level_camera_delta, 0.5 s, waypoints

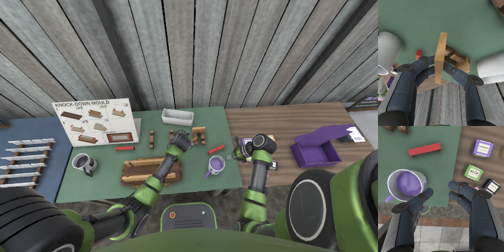R 252 829 304, 2 97 23, 95 -9 29, 28, tips 0 -23 146, 12 22 146, -12 22 146. L 10 881 413, 39 90 19, -54 6 84, 5, tips 0 10 143, 12 -13 146, -12 -13 146. Base. Camera 1824, 0 86 51, 100 0 0

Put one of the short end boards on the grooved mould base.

R500500500500500500501t500500500i500500500m500500500 L426470411499424500495t500473484i500523488m500525487 B500500500
